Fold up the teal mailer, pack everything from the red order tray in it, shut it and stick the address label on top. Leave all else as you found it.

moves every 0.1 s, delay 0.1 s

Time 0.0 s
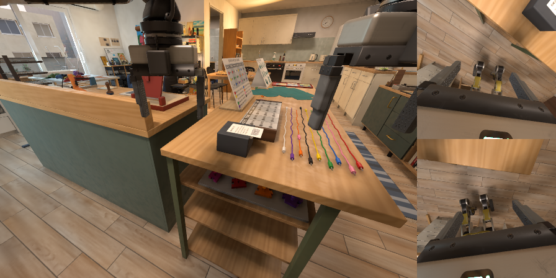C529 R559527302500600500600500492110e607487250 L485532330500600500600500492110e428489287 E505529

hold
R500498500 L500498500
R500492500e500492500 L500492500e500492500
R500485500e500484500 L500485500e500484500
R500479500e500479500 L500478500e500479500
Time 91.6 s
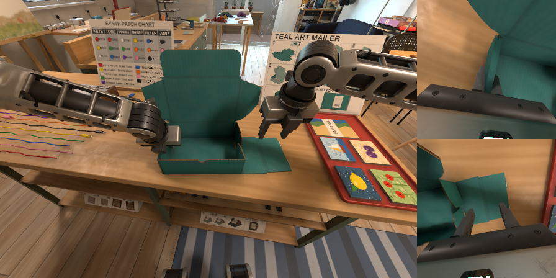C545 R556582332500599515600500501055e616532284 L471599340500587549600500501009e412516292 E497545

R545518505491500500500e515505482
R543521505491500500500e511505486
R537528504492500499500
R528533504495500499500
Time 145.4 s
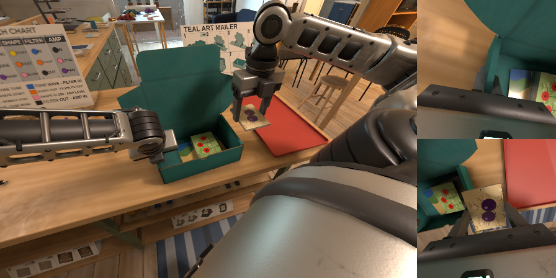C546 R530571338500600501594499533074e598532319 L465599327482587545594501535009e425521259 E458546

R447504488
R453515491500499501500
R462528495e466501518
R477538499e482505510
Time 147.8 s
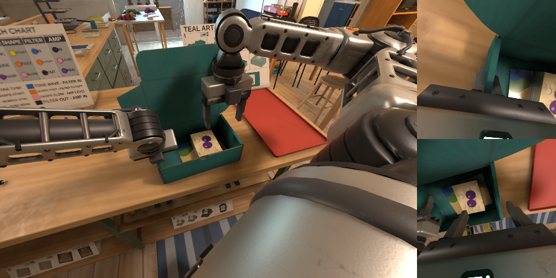C546 R520573336500600500594500534085e590530327 L465599327482587545594501535009e425520259 E458546

R546487507 L498499498
R546487507 L486498489501497500500
R540488507 L473496479501494500500
R510492502500497499500 L466496474500493499500e473489479
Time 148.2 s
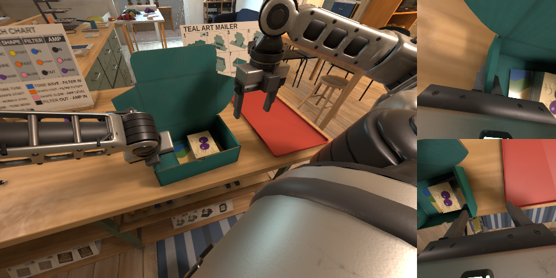C546 R539567339499600500594501534085e603533314 L459598322480587545592501539009e420519256 E458546

R478497496500494499500 L466496474500493499500e475489478
R461499494500493499500 L465496475500492499500e476490477
R459500493500493500500 L466495475500492499500
R460500493500493500500 L467495474500493499500
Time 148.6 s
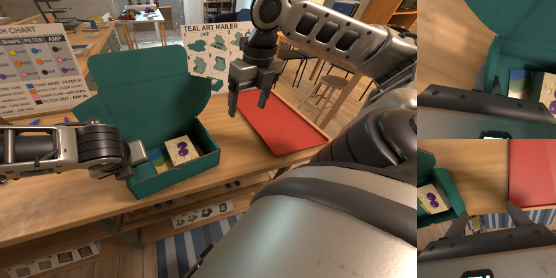C546 R526566337500600500590500543085e594531323 L444596311475587542587501549009e410515246 E458546

R460500493500493500500 L466496474500493499500
R460499493500493501500e466490523 L466496474500492499500e480493471
R461499493500493501500 L467496474500492499500e482493471
R461499493500493500500 L467495474500493500500e482494469
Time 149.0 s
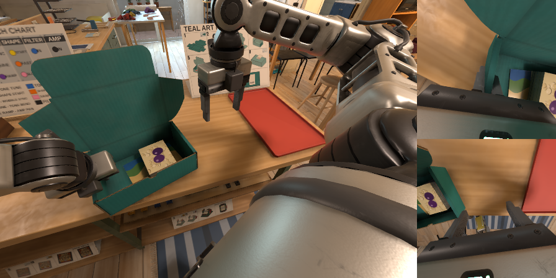C546 R509566334500600500585500552085e579527334 L429595300471587539582501558009e401512234 E458546

R461500493500493500500 L466496474500493500500e483496467
R461500493500493501500 L466496475500492499500e484496465
R461500493500492501500 L469496476500493499500e487498467
R460500494500492500500 L482497485501496499500e492499478
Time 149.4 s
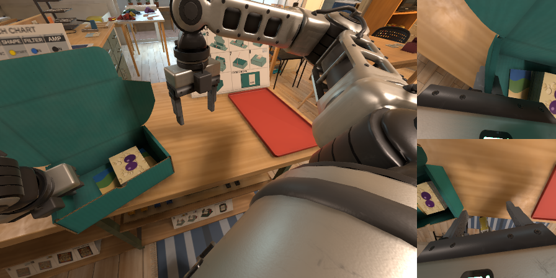C546 R492566331500600500579500562085e562524340 L415593289467588535575502566009e394510220 E458546

R463500494500493500500 L494499495
R478499496 L500499500
R493499499
hold
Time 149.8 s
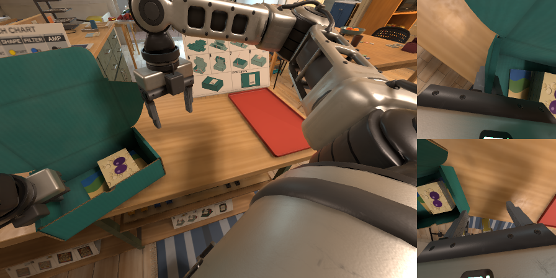C546 R482565330501600500575500566085e552523342 L413593288467587535574501567009e394510218 E458546

R500500500
hold
R500496500e501496500 L501496500e499496499
R500490500e501489500 L501489500e499490499
R501483500e501482500 L501481500e499483499
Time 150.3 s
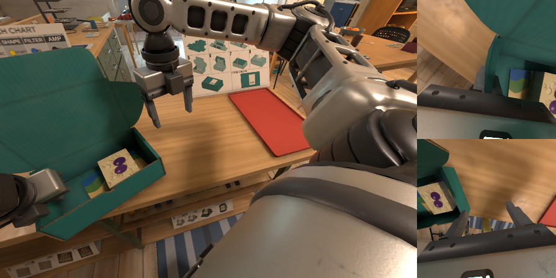C546 R482565330500600500575500566085e552522342 L413593288467587535574501567009e394509218 E458546

R501477500e501477500 L500476500e500478498
R500472500e500475500 L500471500e500474496
R500473500e499476500 L500472500e500476497
R500475499e500477500 L501474500e500477498
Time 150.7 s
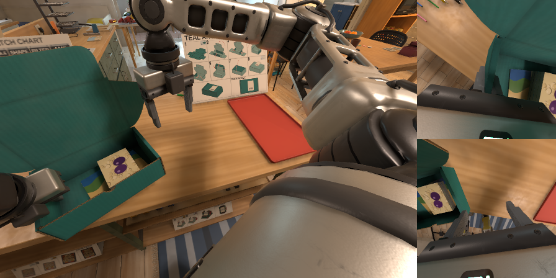C546 R482564330500600500575500566085e552521342 L413591288467587535574501567009e394508217 E458546

R500477500e500478500 L500477500e500478498
R500479500e500479500 L500479500e499480499
R500479500e500479500 L500478500e499480499
R500478500e500478500 L501477500501499498500e499479499
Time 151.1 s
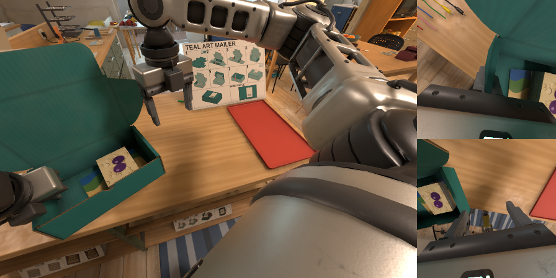C546 R482564330500600500575500566085e552522342 L413591288467587535574501567009e394509217 E458546

R500479500e501478500 L501478500e499479499
R500484500e501479500 L500483500501500499500e499481501
R500491500e501486500 L500490500
hold
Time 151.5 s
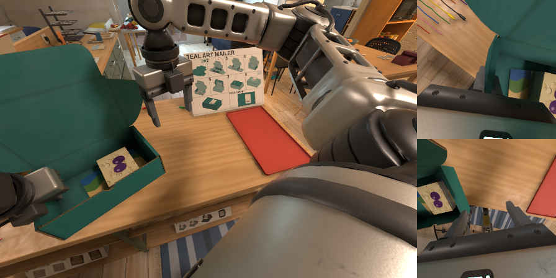C546 R482566330500600500575500566085e552522342 L413593288467588535574501567009e394510218 E458546

hold
hold
hold
hold
E506501
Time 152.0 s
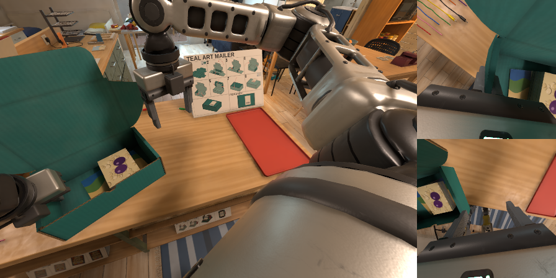C546 R482565330500600500575500566085e552523342 L413593288467588535574501567009e394510218 E458546

E527502
E560503
E594504
E619505
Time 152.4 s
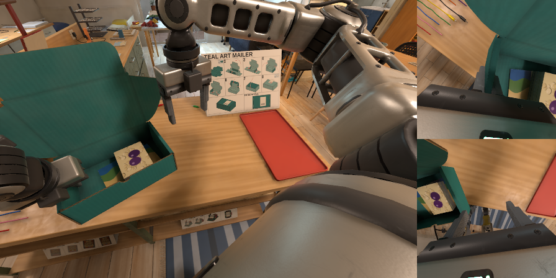C546 R502565332500600500587500550085e573522330 L427593305475588541586501551009e394510240 E470547

E631505
E626505
E605504
E571503
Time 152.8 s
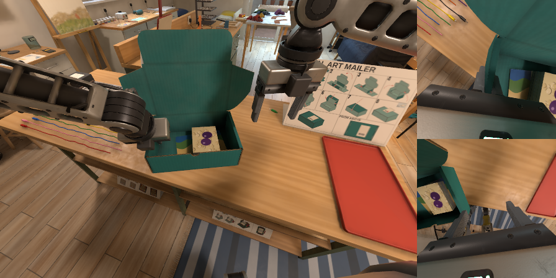C548 R555565319500600500600500499085e615522281 L476592334499588548600501500009e414509295 E500548

hold
R500500499
hold
hold
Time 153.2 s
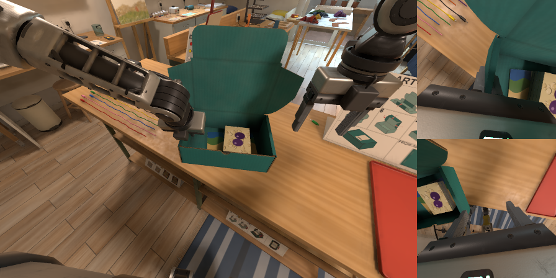C548 R566565311500600500599500486085e621522266 L490592337505588548599501487009e424509307 E508548

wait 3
B500500502
B500500507
B499500514
B499500522
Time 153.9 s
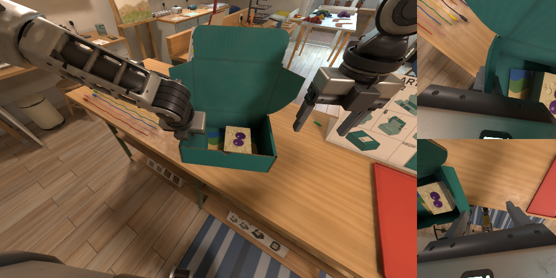C548 R566565311500600500599500486085e621522266 L490592337505588548599501487009e424509306 E508548

B499500529
L500499500 B499500535
R499500501 B499500541
B498500548
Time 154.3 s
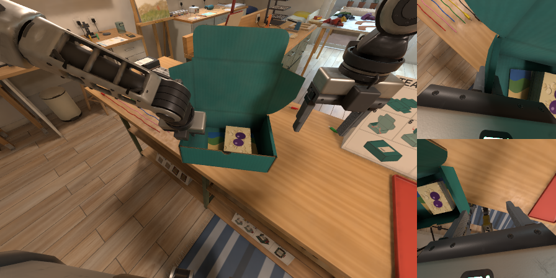C548 R566565312500600500599500486085e620522266 L490592337505588548599501487009e424509307 E508548

L499499500 B498500554
B498500559
B498500564
B498500569
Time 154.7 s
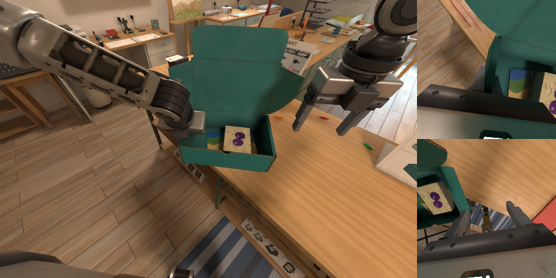C548 R566565312500600500599500486085e620522266 L490592337506588548599501487009e423509306 E508548

L500499499 B498500573
B497500576
B497499579
R499499500 B497499582
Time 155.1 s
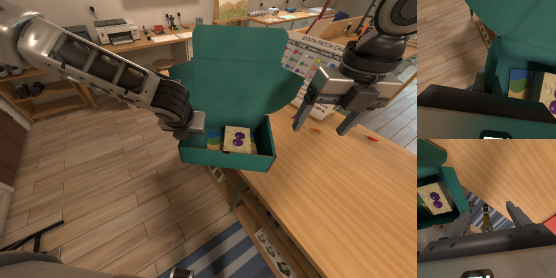C548 R566565312500600500599500486085e620522266 L490592337506588548599501487009e423509306 E508548

B497500583
B497500584
B497500585
B497500585
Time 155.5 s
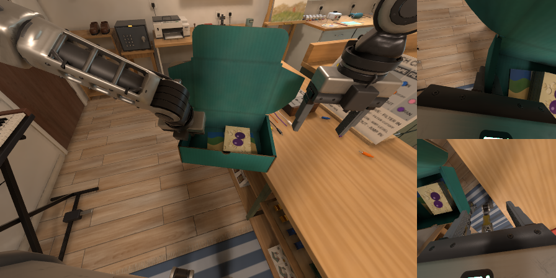C548 R566565312500600500599500486085e620522266 L490592337506588548599501487009e423509306 E508548

B497500583
B497500582
B498499580
B498499578
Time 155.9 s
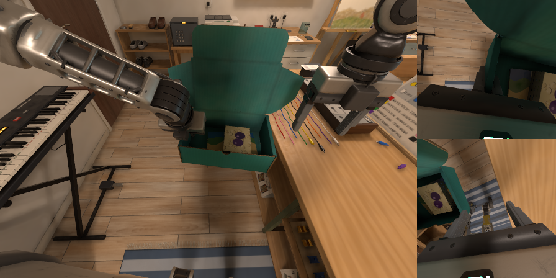C548 R566565312500600500599500486085e622522263 L490592337506588548599501487009e426509309 E508548

B497500575
B497500571
R500500499 B498500567
B498500562
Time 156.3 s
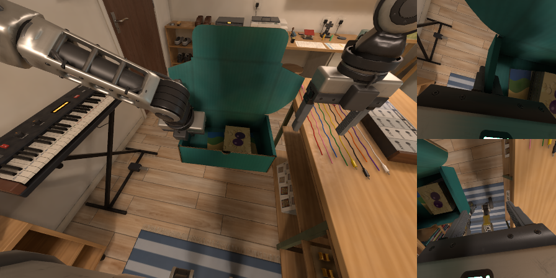C548 R566565312500600500599500486085e621522266 L490592337506588548599501487009e423509306 E508548

B498500556
B498500551
B499500545
L501499500 B499500539
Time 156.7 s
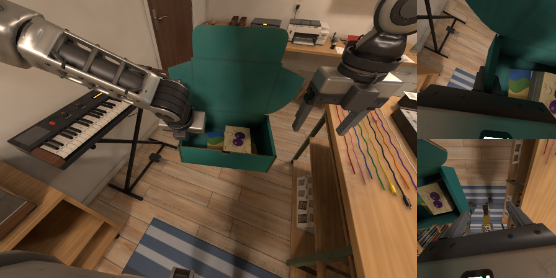C548 R566565312500600500599500486085e620522266 L490592337506588548599501487009e423509306 E508548

B499500532
R501500499 B499500525
L501499499 B499500518
L502499500 B500500511
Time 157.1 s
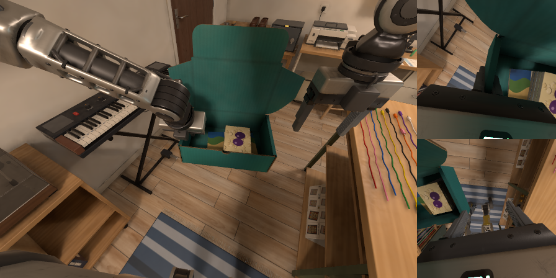C548 R566565312500600500599500486085e621522266 L490592337506588548599501487009e423509306 E508548

hold
B504500498
B511500493
B520500489
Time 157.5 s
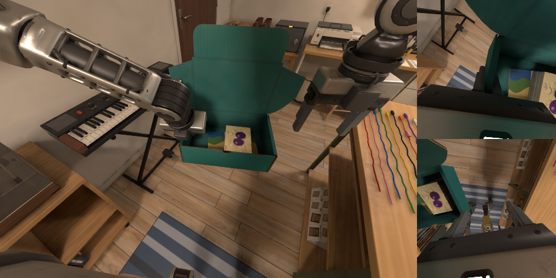C548 R566565312500600500599500486085e621522266 L490592337506587548599501487009e424509307 E508548

B529499485
B536499481
B543499477
R501500500 L501500500 B548499473
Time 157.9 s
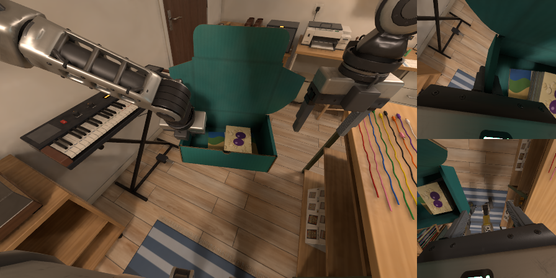C548 R566565312500600500599500486085e621522266 L490592337506588548599501487009e424509307 E508548

B554499470
B559498467
B564498465
B567498463
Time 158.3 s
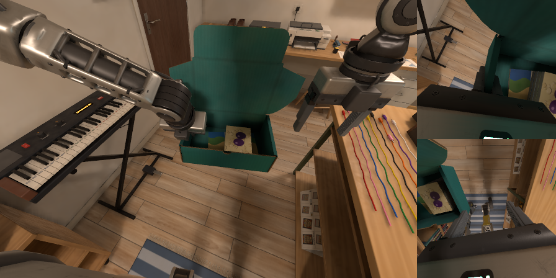C548 R566565311500600500599500486085e621522266 L490592337506588548599501487009e424509307 E508548

B569498462
B570497461
B571497461
B572497461
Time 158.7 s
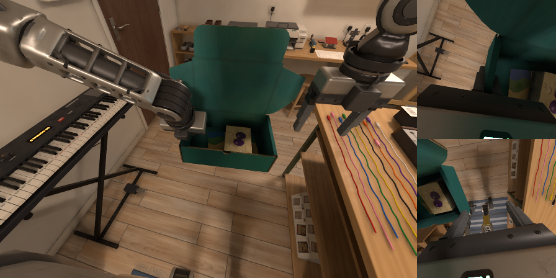C548 R566565311500600500599500486085e621522266 L490592337505588548599501487009e424509307 E508548

B571498461
B568498462
B565498464
B561498466
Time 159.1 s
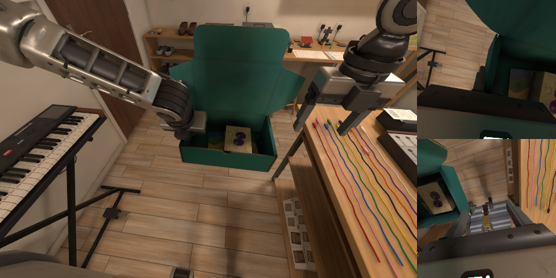C548 R566565311500600500599500486085e621522266 L490592337505588548599501487009e424509307 E508548

B557498468
B552498471
B546499475
B539499478
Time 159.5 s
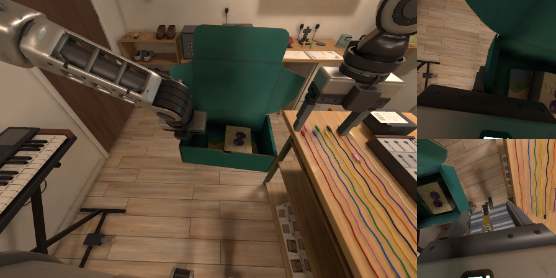C548 R566565311500600500599500486085e621522265 L490592337505588548599501487009e424509306 E508548

B532500482
B525500486
B517500491
B509500495
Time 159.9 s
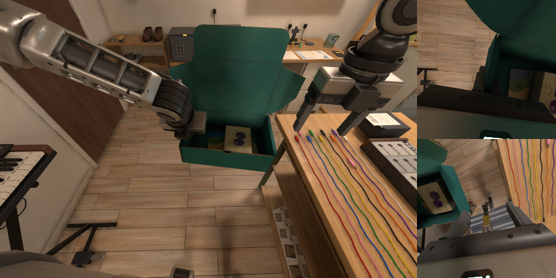C548 R566565311500600500599500486085e621522265 L490592337505588548599501487009e424509306 E508548

B503500497
B500500495
B500500490
L500499500 B501500484
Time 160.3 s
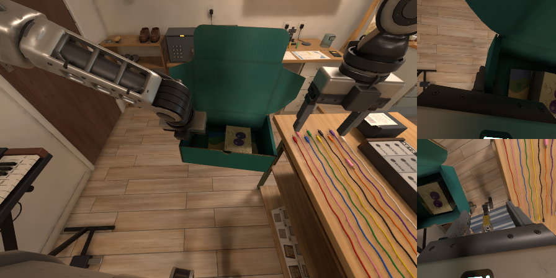C548 R566565311500600500599500486085e621522266 L490592337506588548599501487009e424509307 E508548

B502500478
B503500472
B503500466
L501499500 B503500461
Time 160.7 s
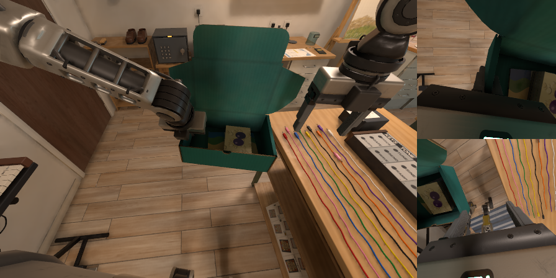C548 R566565311500600500599500486085e621522266 L490592337506588548599501487009e424509307 E508548

B504500457
L501499499 B504500452
B504500447
R501500499 B504499442
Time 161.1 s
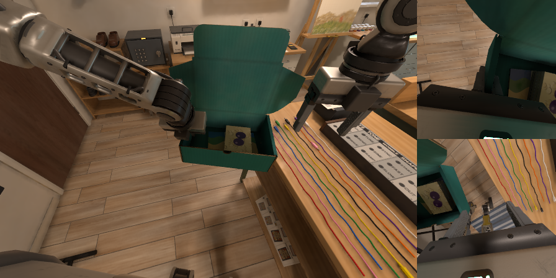C548 R566565311500600500599500486085e621522266 L490592337505588548599501487009e424509306 E508548

L501499499 B505499438
B505500435
L501499500500501498500 B505500431
B506500428
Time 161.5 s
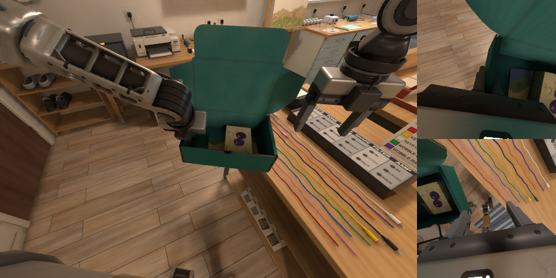C548 R566565311500600500599500486085e621522265 L490592337506588548599501487009e424509306 E508548

B506500425
B506500422
B506499419
B506499417
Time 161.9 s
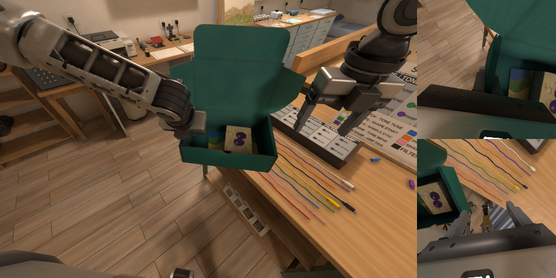C548 R566565311500600500599500486085e621522265 L490592337506588548599500486009e424509307 E508548

L501499500 B507499416
B507500415
B507500414
B506499414
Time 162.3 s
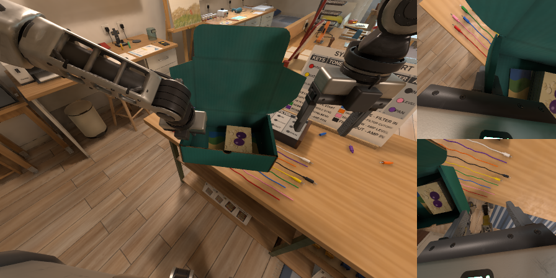C548 R566565311500600500599500486085e621522265 L491592337506588548599500486009e424509306 E508548

B506499414
B507500414
B507500414
B507499415
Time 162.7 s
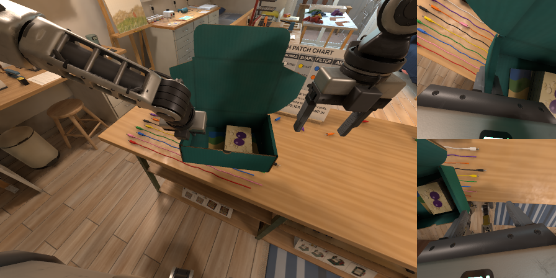C548 R566565311500600500599500486085e621522265 L491592337506588548599500486009e424509306 E508548

B506499417
B506500419
B506500421
B506500423
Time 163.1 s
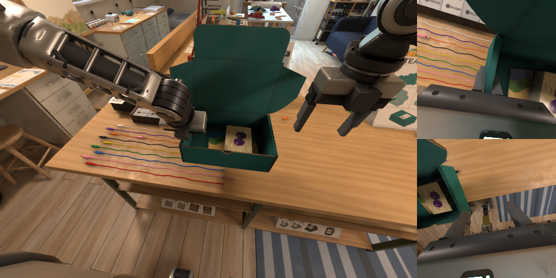C548 R566565311500600500599500486085e619522269 L490592337506588548599500486009e421509304 E508548

B506499426
B505499430
B505500433
B505500437
